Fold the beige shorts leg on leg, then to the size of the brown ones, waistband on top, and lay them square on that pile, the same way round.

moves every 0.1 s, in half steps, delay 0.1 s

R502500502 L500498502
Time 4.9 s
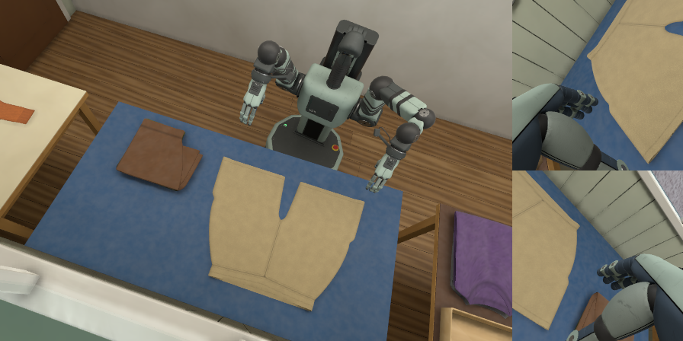C566 R515710398500600501455501411080t513490603i518589604m503590605r489590602e545724462 L628742354500600500544500590081t513510603i518411604m503411605r489410602e638715435

Re509490508 L502500502
Re520474522
R501500504e526460532 L502500502e485490501
Re524454535 Le482484500
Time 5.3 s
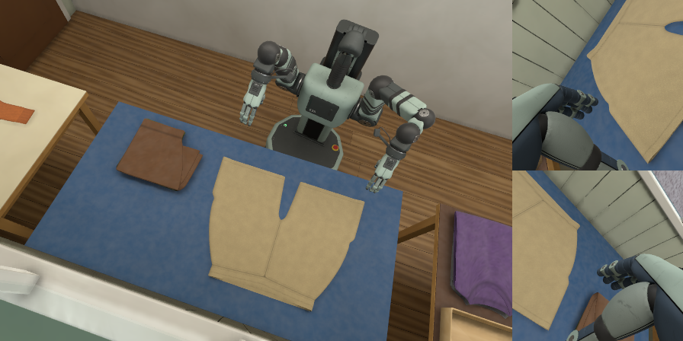C566 R515710398500600501455501410080t513490603i518589604m503590605r489590602e547721465 L628743354500600500544500590081t513510603i518411604m503411605r489410602e638714435

Re519452536 Le479480502
Re514454533 Le477478502
Re509456528 Le477478502
Re506460524 Le480480500
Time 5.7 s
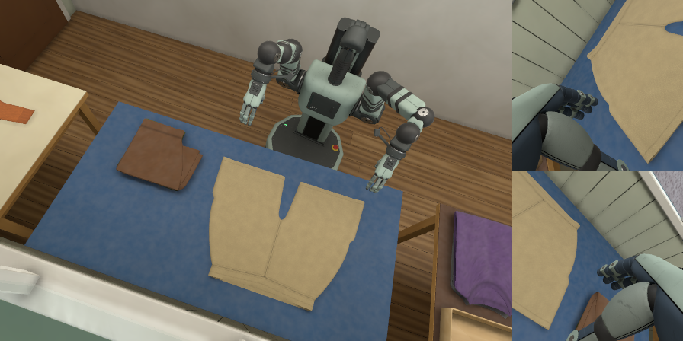C566 R515710398500600501455501410080t513490603i518589604m503590605r489590602e552711472 L628742354500600500544500590081t513510603i518411604m503411605r489410602e634710436

R502498502e502468519 Le484482499
Re502476513 L502498502e488486500
Le492492498
hold
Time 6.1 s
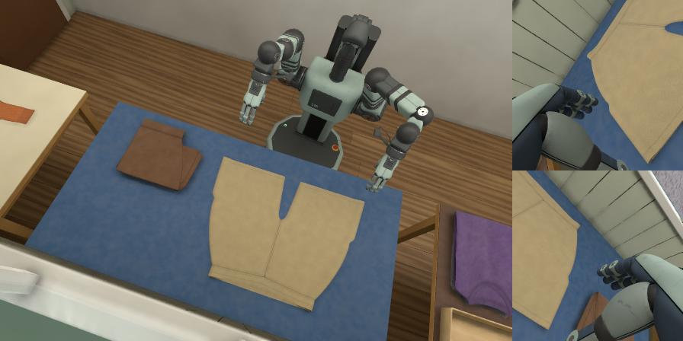C566 R515710398500600501455501410080t513490603i518589604m503590605r489590602e553703477 L628742354500600500544500590081t513510603i518411604m503411605r489410602e630706437

hold
hold
hold
R502496502 L500496502
R502490502e500492498 L500490502e500492498
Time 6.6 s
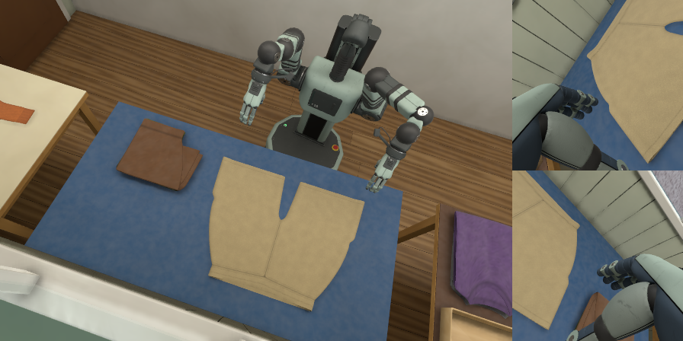C566 R515710398500600501455501410080t513490603i518589604m503590605r489590602e553702477 L628742354500600500544500590081t513510603i518411604m503411605r489410602e630706437

R502482502e500482498 L502480502e500482498
R499472504e500472498 L502470502e498472498
R499462504e498464498 L502462502e498464498
R502454502e499460496 L500456502e500458498
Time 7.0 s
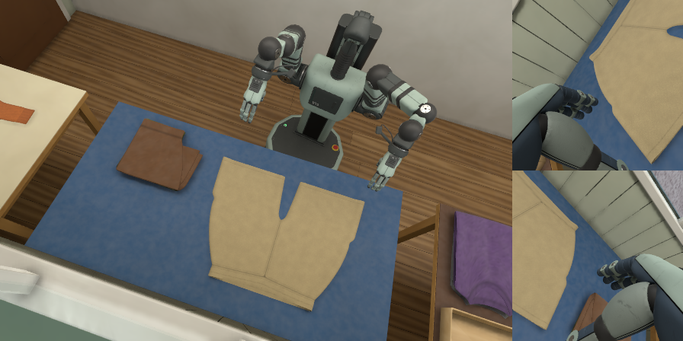C566 R515706398500600501455501410080t513490603i518589604m503590605r489590602e553699477 L628738354500600500544500590081t513510603i518411604m503411605r489410602e630702437

R502448502e500460490 L500450502e504456499
R502446502e499462485 L502444502e507456497
R500452502e500460492 L502450502e505456497
R502456502e498458498 L500456502e500458498
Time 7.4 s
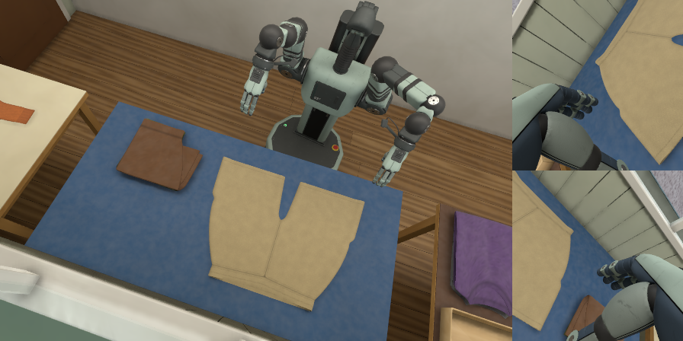C566 R515695398500600501455501410080t513490603i518589604m503590605r489590602e553690476 L628727354500600500544500590081t513510603i518411604m503411605r489410602e631693437

R502458502e500460498 L500458502e498460498
R500456502e499460496 L500456502e500458498
R500456502e499460496 L502454502e500458498
R502458502e498458498 L502458502e498458498
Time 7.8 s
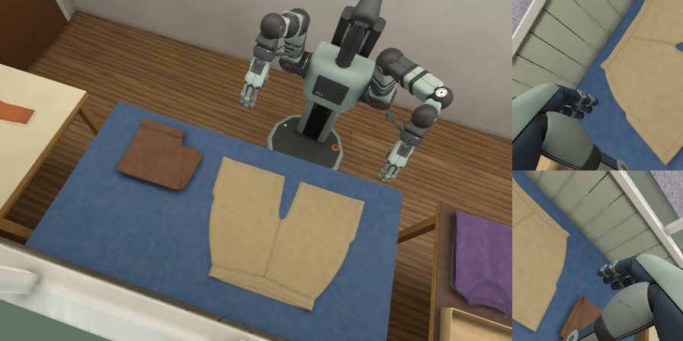C566 R515686398500600501455501410080t513490603i518589604m503590605r489590602e553681476 L628718354500600500544500590081t513510603i518411604m503411605r489410602e631683437

R502456502e500458498 L502458502e498458498
R501452504e499458496 L500454502e500456498
R501456504e498458498 L500456502e500458498
R502458502e499460496 L502456502e501458496
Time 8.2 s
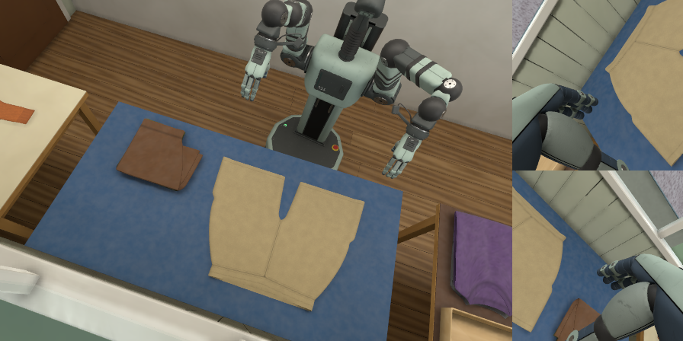C566 R515676398500600501455501410080t513490603i518589604m503590605r489590602e553672476 L628708354500600500544500590081t513510603i518411604m503411605r489410602e631674437

R500458502e498460498 L502458502e498460498
R502456502e499460496 L502456502e500458498
R501458504e500458498 L500458502e498460498
R502458502e499460496 L502458502e498460498
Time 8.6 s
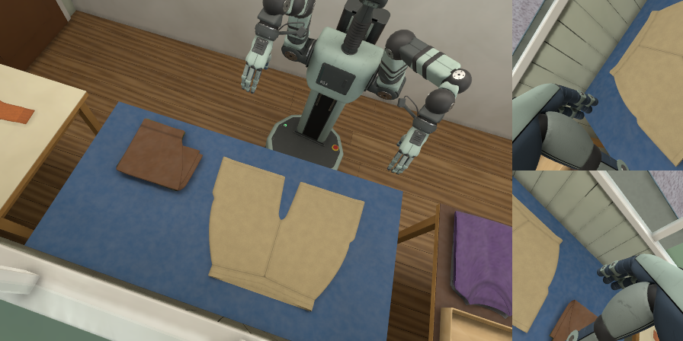C566 R515667398500600501455501410080t513490603i518589604m503590605r489590602e553663476 L628700354500600500544500590081t513510603i518411604m503411605r489410602e631665437

R500458502e499460496 L502458502e498460498
R500458502e498458498 L502456502e500458498
R502456502e498458498 L500456502e500458498
R501456504e499458496 L500456502e500458498
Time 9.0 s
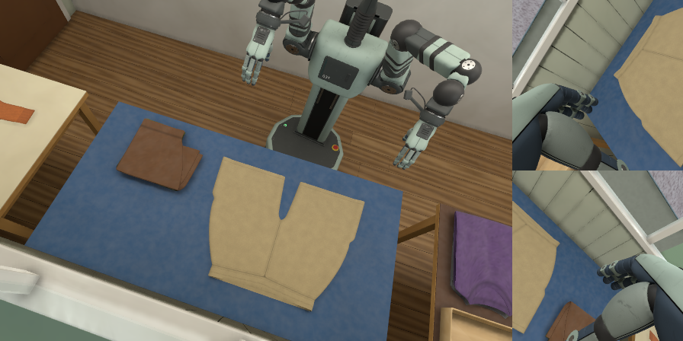C566 R515659398500600501455501410080t513490603i518589604m503590605r489590602e553654476 L628691354500600500544500590081t513510603i518411604m503411605r489410602e631656437

R501456504e499460496 L502454502e500458498
R502458502e499460496 L502456502e498460498
R502456502e499460496 L502456502e498458498
R502460502e500458500 L499460504e496460497
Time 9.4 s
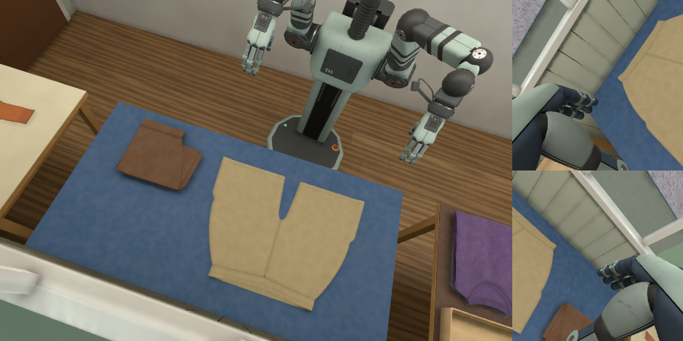C566 R515649398500600501455501410080t513490603i518589604m503590605r489590602e553645476 L628681354500600500544500590081t513510603i518411604m503411605r489410602e631647437

R502468502e499458504 L501468504e494462499
R499476504e499464504 L502476502e492470498
R499484504e498480500 L502486502e496482497
hold
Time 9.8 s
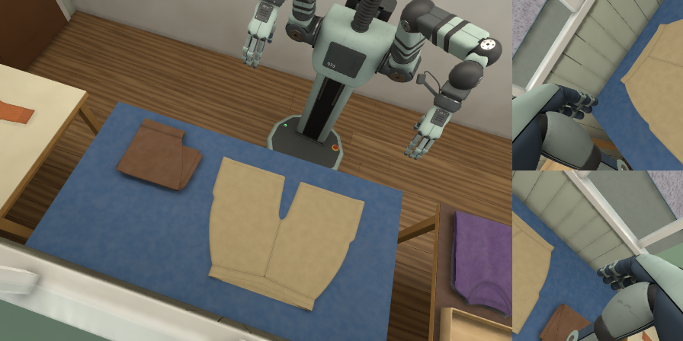C566 R515643398500600501455501410080t513490603i518589604m503590605r489590602e553636478 L628675354500600500544500590081t513510603i518411604m503411605r489410602e630639437

hold
hold
L502496502e509496504
Le520490512
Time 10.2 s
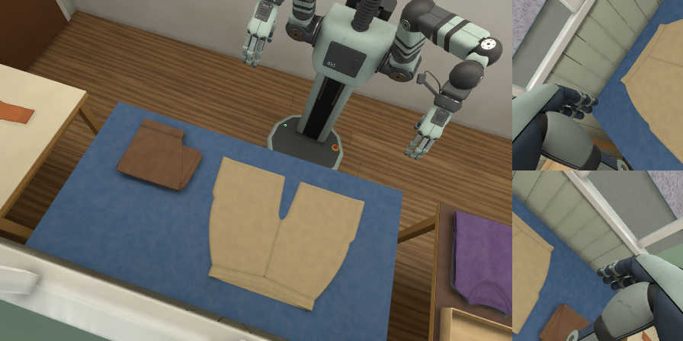C566 R515643398500600501455501410080t513490603i518589604m503590605r489590602e553635478 L628675354500600500544500590081t513510603i518411604m503411605r489410602e630638437

Le525486517
Le527486518
Le528486516
hold
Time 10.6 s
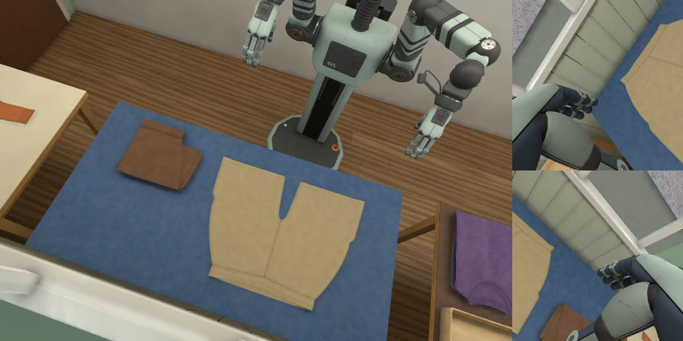C566 R515643398500600501455501410080t513490603i518589604m503590605r489590602e553635478 L628675354500600500544500590081t513510603i518411604m503411605r489410602e635635440

L500498502
hold
hold
hold
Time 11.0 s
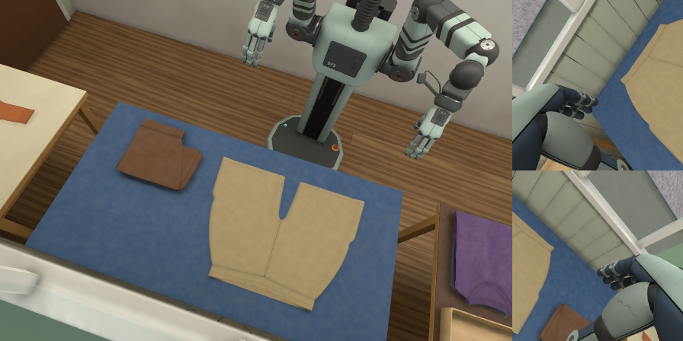C566 R515643398500600501455501410080t513490603i518589604m503590605r489590602e553635478 L628675354500600500544500590081t513510603i518411604m503411605r489410602e637634442

hold
B501496504
B503490510
B506483517
B509476524
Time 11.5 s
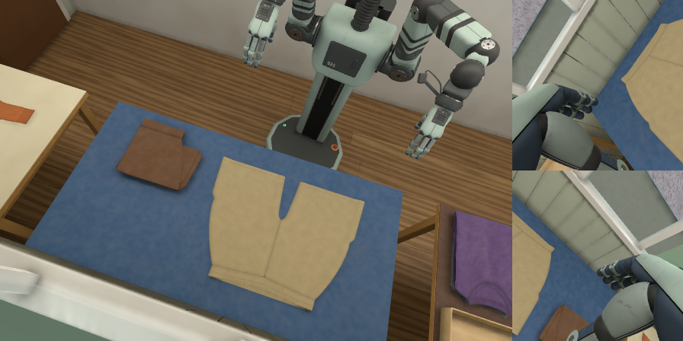C566 R516642397500600501457500410080t513490603i518589604m503590605r489590602e551635477 L629675354500600500543500590081t513510603i518411604m503411605r489410602e635634442

B512469531
B514463537
B516457543
B518452548
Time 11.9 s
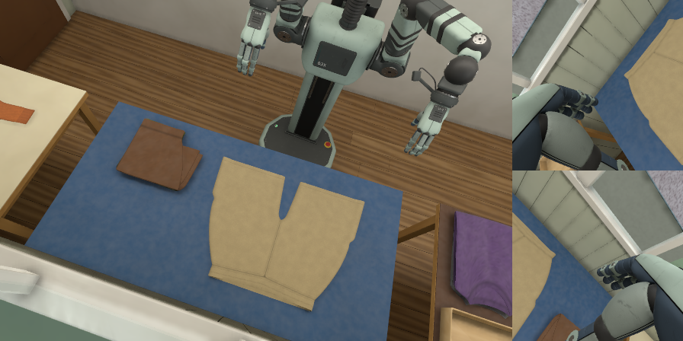C566 R510643390500600501465501406080t513490603i518589604m503590605r489590602e539635472 L627675357500600500535500594081t513510603i518411604m503411605r489410602e626634445

B520448553
B523443558
B524439562
B525437564
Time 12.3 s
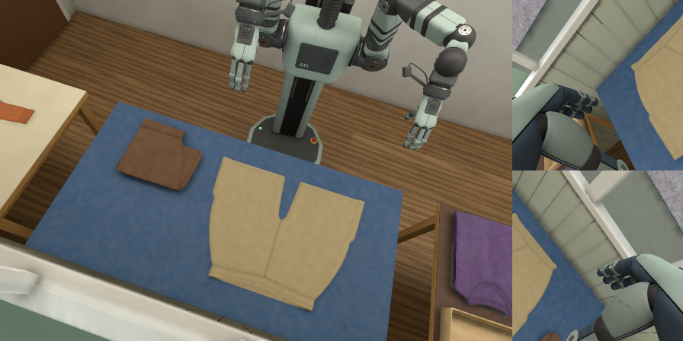C566 R505642376500600500480500402080t513490603i518589604m503590605r489590602e520635462 L625675362500600500520500598081t513510603i518411604m503411605r489410602e611634448

B527434567
B528433569
B528432570
B528432570
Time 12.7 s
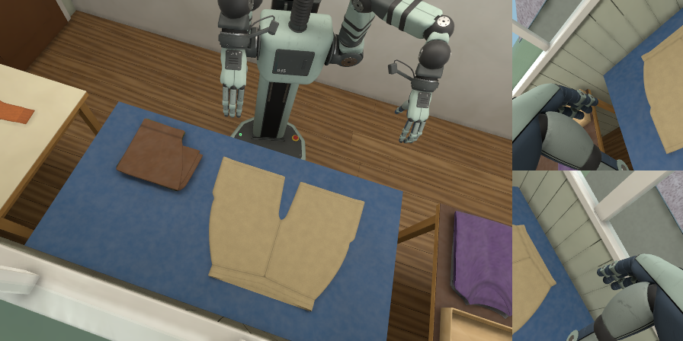C566 R500643357500600501499501400080t513490603i518589604m503590605r489590602e499635444 L620675366500600500500500600081t513510603i518411604m503411605r489410602e590634449

B527433569
B526434567
B526435566
B524439562
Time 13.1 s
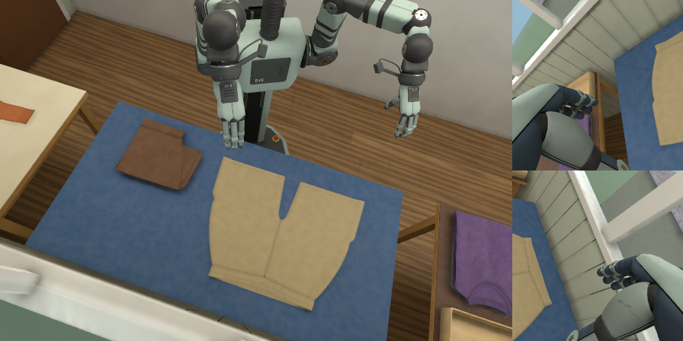C566 R499643337500600501520501402080t513490603i518589604m503590605r489590602e480635422 L615675371500600500480500598081t513510603i518411604m503411605r489410602e569634445

B523442559
B521447554
B519451549
B517457544
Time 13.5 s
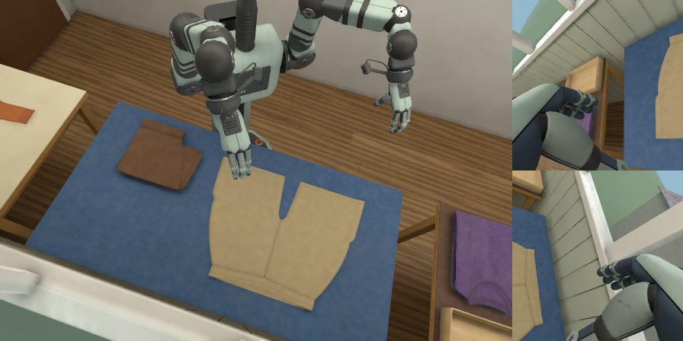C566 R501643320500600501537501407080t513490603i518589604m503590605r489590602e468635401 L610675373500600500463500593081t513510603i518411604m503411605r489410602e551634439

B514462539
B511469532
B509475525
B507482518
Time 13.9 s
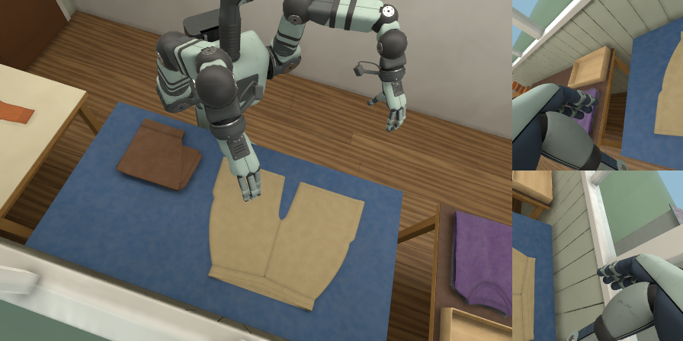C566 R505643308500600501547501412080t513490603i518589604m503590605r489590602e463635385 L607675374500600500452500588081t513510603i518411604m503411605r489410602e540634433

B504489511
hold
hold
hold
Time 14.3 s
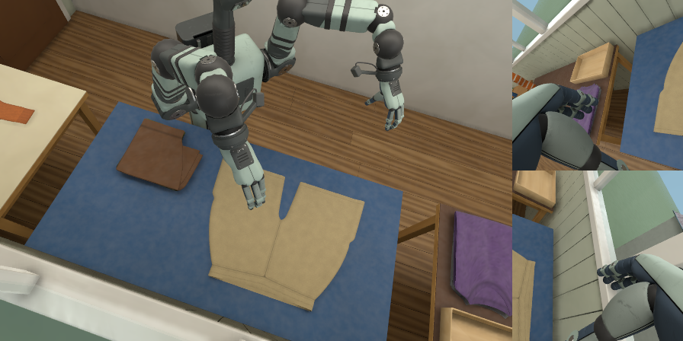C566 R507643305500600501551501414080t513490603i518589604m503590605r489590602e461635380 L606675375500600500449500586081t513510603i518411604m503411605r489410602e537634431

hold
hold
hold
hold
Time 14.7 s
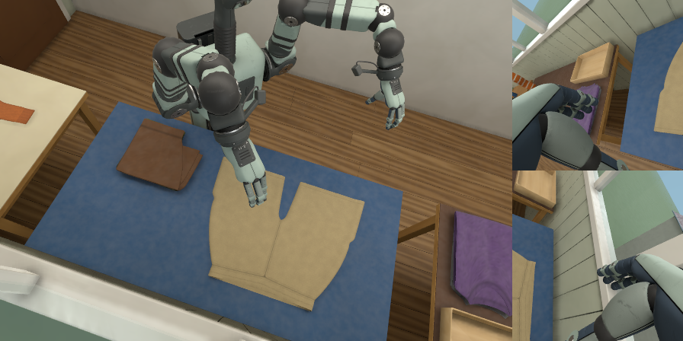C566 R507643306500600500550500414080t513490603i518589604m503590605r489590602e461635380 L606675375500600500449500586081t513510603i518411604m503411605r489410602e537634431

hold
hold
R498512502500498500500t500502501i500498501m500498500r500498500 L486506497500508500500t500498501i500502501m500502500r500502500
R495528495500494500500t500505501i500495501m500494500r500495500 L472514488500516500500t500495501i500505501m500506500r500506500
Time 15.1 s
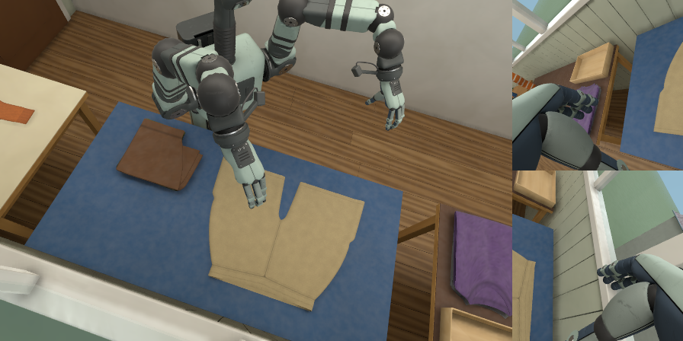C566 R507643306500600500550501414080t513490603i518589604m503590605r489590602e461635380 L606675375500600500449500586081t513510603i518411604m503411605r489410602e537634431

R491536492498494500500t500508501i500492501m500491500r500491500 L462516484500520500500t500492501i500508501m500509500r500509500
R489536492498494502500t500510500i500490500m500490500r500490500 L460516484500522500500t500490500i500510500m500510500r500510500
R491538492498492502500t500511500i500490500m500489500r500489500 L458518486500524500500t500489500i500510500m500511500r500511500
R493540493498492500500t500508500m500493500r500494500 L458520488500524500500m500507500r500506500
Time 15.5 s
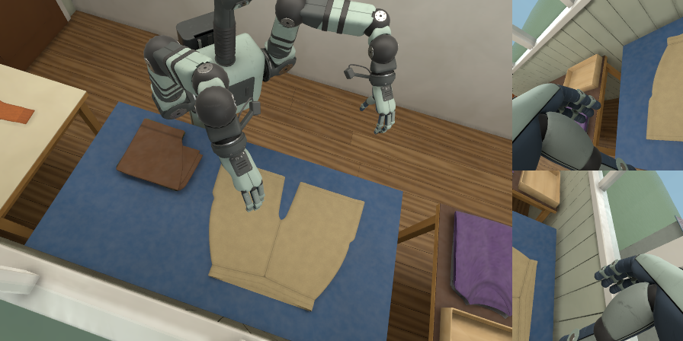C566 R506650304499600500554500416070t513498605i518580606m503581605r490581602e456634381 L599678372500600500461500592071t513502605i518420605m503419605r490419602e535634430

R493544493498492500500t500511501i500494501r500494500 L458522488500526500500t500489501i500506501m500504500r500506500
R492546490500492502500t500501500i500499500r500499500 L456522485498528500500t500499500i500501500r500501500
R492546490500492502500t500502500i500497500m500496500r500496500 L454524487500528500500t500498500i500503500m500504500r500504500
R494550491498490502500t501512499i500494500m500495500 L452524486500528500500t500488499i500506500m500504500
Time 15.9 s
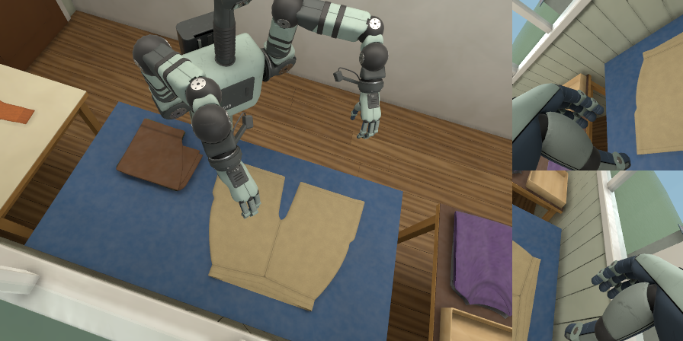C566 R505659302498600499559500419052t513508605i518572606m503574605r490573602e450633380 L590683369500600500480500598053t513492605i518428606m503426605r490427602e533635429

R492550490498490500500t500500499i500501500m500499500r500499500 L451526488500530502500t499500500i500499500m500501500r500501500
R490552490498490500500t500502500i500499500m500499500r500499500 L449526490500532502500t500498500i500501500m500501500r500501500e501498504
R492554488498490502500t499494500i500501499 L449526492500532500500t500506500i500499500e501498504
R492556488498490502500 L449526492500532500500t500503500e503498507
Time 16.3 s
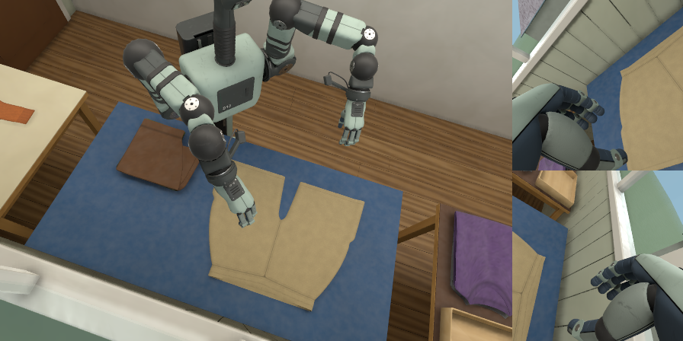C566 R503670299498600498565499424047t513511604i518571606m503571605r490572602e445634377 L580689366500600500502500600048t512489605i518429606m503429605r490429602e532635429

R492558488498490502500 L447528492500534500500e507498507
R490558488498490502500t500499500i500501500 L446528494500534500500e506498503
R490560488498490502500 L445528497500536502500e506500499
R490560488498488500500 L445530499498536502500e509500498
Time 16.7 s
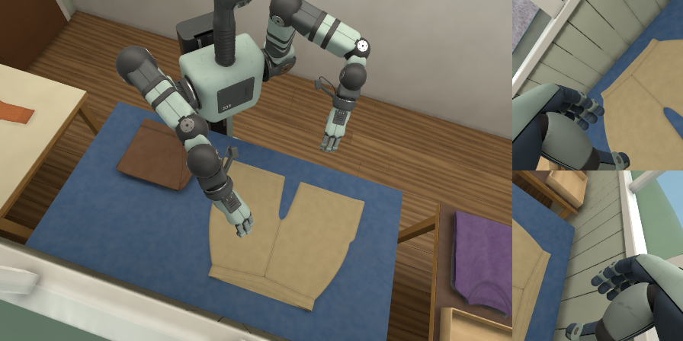C566 R501683296497600496570499429049t512508604i518570605m503571605r490571602e441636373 L569695364501600501526499596050t512492605i518430606m504429605r490429602e532635430

R490560488498488500500 L445530499500536500500e510500500
R492560488498488502500 L445528501500536500500e512498500
R492562488498490502500 L444530505500536500500e512498500
R492562488498490502500 L446530508500536500500e516498501
